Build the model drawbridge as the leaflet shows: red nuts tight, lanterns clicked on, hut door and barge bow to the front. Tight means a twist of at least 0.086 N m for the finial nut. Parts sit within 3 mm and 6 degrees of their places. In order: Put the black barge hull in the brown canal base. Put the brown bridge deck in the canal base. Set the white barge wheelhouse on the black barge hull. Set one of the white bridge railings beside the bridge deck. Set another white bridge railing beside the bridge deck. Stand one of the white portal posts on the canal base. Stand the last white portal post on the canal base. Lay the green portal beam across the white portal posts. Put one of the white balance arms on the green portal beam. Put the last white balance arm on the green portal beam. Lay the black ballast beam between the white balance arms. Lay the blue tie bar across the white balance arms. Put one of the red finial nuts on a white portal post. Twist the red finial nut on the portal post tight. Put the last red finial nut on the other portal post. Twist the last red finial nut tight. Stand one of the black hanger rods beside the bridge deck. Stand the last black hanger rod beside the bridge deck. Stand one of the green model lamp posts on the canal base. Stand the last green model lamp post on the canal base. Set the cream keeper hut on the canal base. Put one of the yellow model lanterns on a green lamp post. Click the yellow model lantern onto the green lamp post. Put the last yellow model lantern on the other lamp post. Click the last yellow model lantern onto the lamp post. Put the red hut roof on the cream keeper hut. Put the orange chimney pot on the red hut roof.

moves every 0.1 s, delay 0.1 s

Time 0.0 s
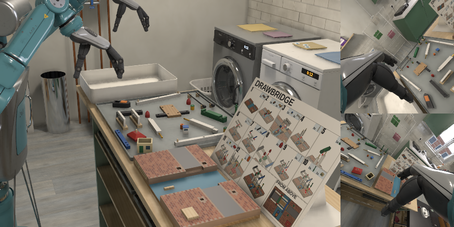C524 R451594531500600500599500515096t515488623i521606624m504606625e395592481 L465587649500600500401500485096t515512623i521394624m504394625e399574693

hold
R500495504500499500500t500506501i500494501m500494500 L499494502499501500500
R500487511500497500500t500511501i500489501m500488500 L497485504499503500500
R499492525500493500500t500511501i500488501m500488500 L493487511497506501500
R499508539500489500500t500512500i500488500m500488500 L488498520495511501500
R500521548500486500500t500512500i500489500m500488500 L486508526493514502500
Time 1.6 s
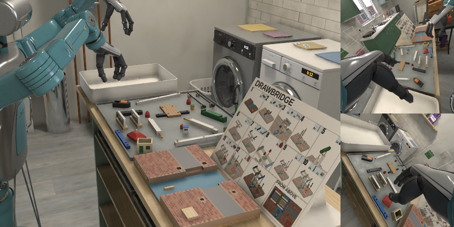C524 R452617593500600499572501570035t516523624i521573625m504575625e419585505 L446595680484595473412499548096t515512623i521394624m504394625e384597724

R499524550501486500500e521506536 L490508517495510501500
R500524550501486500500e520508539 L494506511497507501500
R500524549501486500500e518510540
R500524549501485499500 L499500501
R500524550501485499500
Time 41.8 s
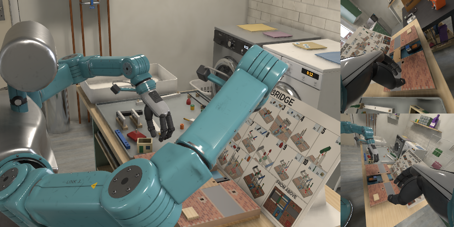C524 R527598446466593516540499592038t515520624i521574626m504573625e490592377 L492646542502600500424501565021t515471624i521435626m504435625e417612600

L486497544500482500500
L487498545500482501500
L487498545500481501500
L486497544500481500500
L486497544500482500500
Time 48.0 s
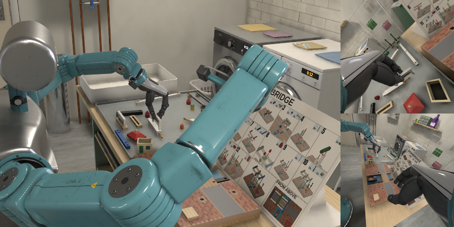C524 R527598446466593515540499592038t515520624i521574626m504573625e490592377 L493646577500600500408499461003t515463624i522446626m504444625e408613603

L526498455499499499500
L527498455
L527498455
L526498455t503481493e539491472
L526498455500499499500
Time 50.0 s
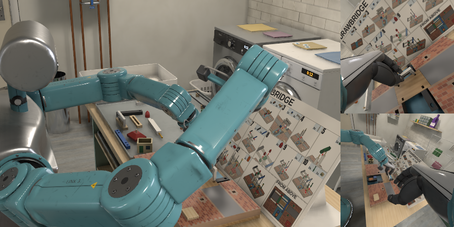C524 R527598446466593516540499592038t515520624i521574626m504573625e490592377 L530652510501600499409501458003t515463624i522446626m504444625e459611556

hold
L500500501500499501500
L499500501501498501500
L499501500
L500502499
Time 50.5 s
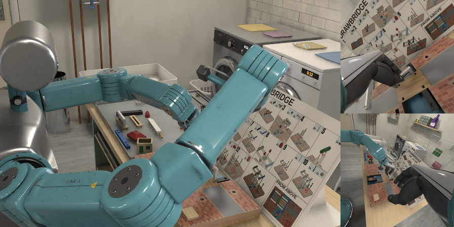C524 R527598446466593516540499592038t515520624i521574626m504573625e490592377 L530652511500600499410500457003t516463624i519445626m504445625e459611556

L500504500
L500506500
L500506500
L500505500
L500507500t502481493i501515494m500504498
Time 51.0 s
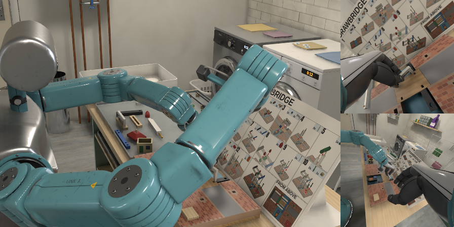C524 R527598446466593516540499592038t515520624i521574626m504573625e490592377 L530653511501600500410500457003t516463624i519445626m504445624e459611556

L500508500
L500508500
hold
L500508500
hold
hold
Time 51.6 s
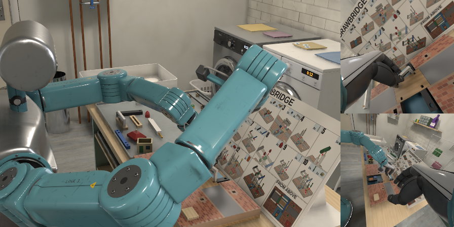C524 R527598446466593516540499592038t515520624i521574626m504573625e490592377 L530654511501600500410501457002t515463624i520445626m504446624e459612556

L500504500
L500499500
L500495500
L500492500
hold
L500498500
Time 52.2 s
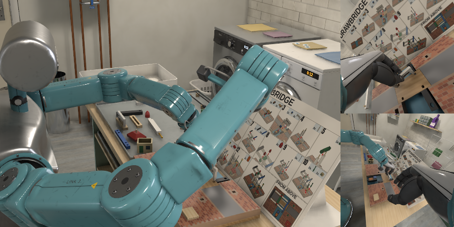C524 R527598446466593516540499592038t515520624i521574626m504573625e490592377 L530652511500600500410500457003t515463625i520445626m504445624e459611555

hold
Lt501481493m501504499
hold
hold
L500502499499506498500
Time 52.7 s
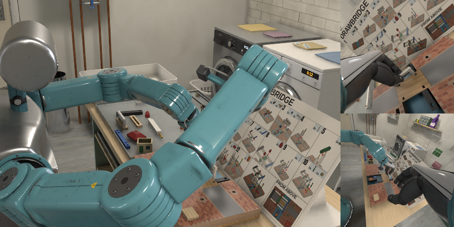C524 R527598446466593516540499592038t515520624i521574626m504573625e490592377 L530651511500600500410500457003t515463624i520446626m504444625e459611555

L500503499499512497500
L500503500500509497500
L500503500500503499500e498499504
L500504499
L500505500
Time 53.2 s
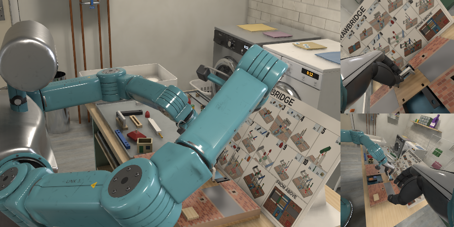C524 R527598446466593516540499592038t515520624i521574626m504573625e490592377 L530653510503600499405503468003t514463624i520446626m504444626e458612559

L500506501
L500505501
L500507500
L500508500
L500508500
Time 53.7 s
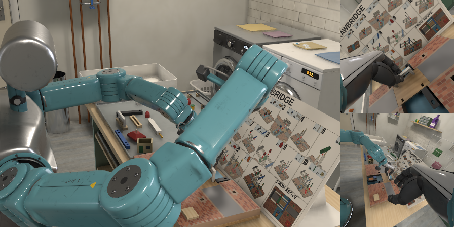C524 R527598446466593516540499592038t515520624i521574626m504573625e490592377 L530654510504600499406503467003t514463624i520446626m504444625e458612559

hold
hold
hold
hold
L500503500
L500499500
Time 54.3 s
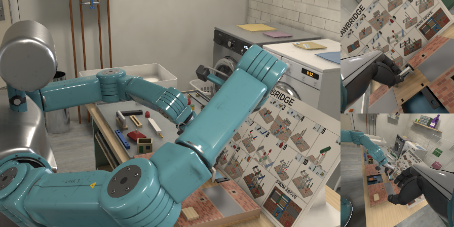C524 R527598446466593516540499592038t515520624i521574626m504573625e490592377 L530654510504600499406503467003t514462624i520446626m504444625e458613559

L500495500
L500492500
L500493500t503481493m500506497
hold
hold
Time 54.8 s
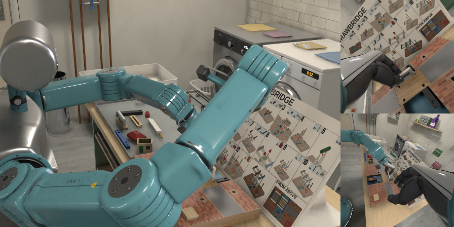C524 R527598446466593516540499592038t515520624i521574626m504573625e490592377 L530651510503600499405503467003t514463624i520446626m504444626e458611559

hold
hold
L500502500501496497500
L499503499503492495500
L499503499502494496500
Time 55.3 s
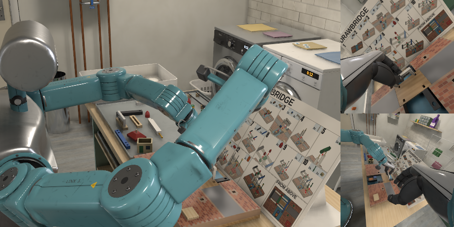C524 R527598446466593516540499592038t515520624i521574626m504573625e490592377 L530652510506600500407506464003t514463624i520446626m504444625e458611559

L500503499
L500505500
L500506500
L500506500
L500505500
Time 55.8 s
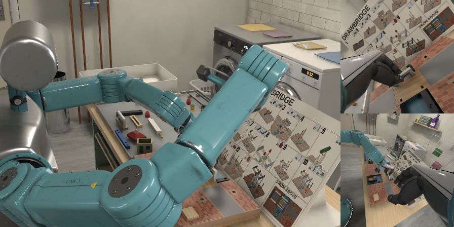C524 R527598446466593516540499592038t515520624i521574626m504573625e490592377 L530654510509600502409509460003t514463624i520446626m504444625e458612558

L500505500
L500504500
hold
L500501500
hold
hold
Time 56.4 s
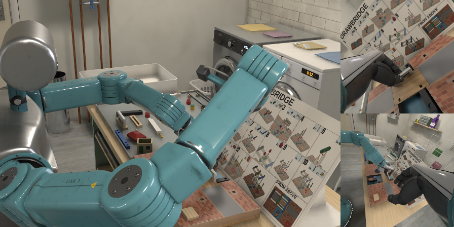C524 R527598446466593516540499592038t515520624i521574626m504573625e490592377 L530656510509600501409508460004t514463624i520445626m504444625e458614558

hold
Lt502490497i500507497m500503498
Lt500501500i500501500m500501500
Li500499500m500499500
Lt500501500i500499500m500498500
Lt500501500i500498500m500497500
Lt500502500i500497500m500497500
Lt501505500i500493499m500496500
Lt501503500i501495499
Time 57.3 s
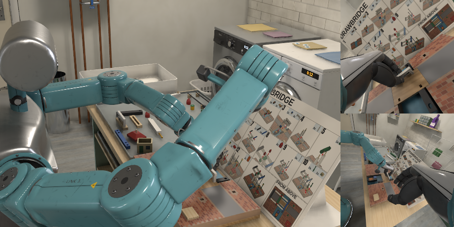C524 R527598446466593516540499592038t515520624i521574626m504573625e490592377 L530656510508600501409508460010t514466625i520442626m504440626e458614558

Lt501501500m500499500
Li501500500
L500493500t500502500i500498500m500497500
L500482500i500498500e500487498
L497474503500501500500
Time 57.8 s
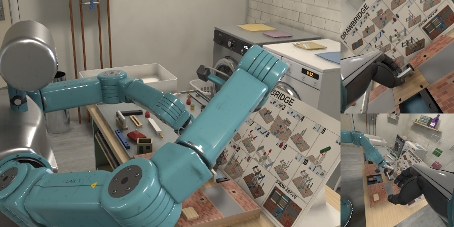C524 R527598446466593516540499592038t515520624i521574626m504573625e490592377 L530654510509600502409508460017t515469625i521437625m504437625e458613558

L492471509499503501500
L485471519497506501500
L476472530495510501500
L470473537494513502500
L469473538493514502500e463496547
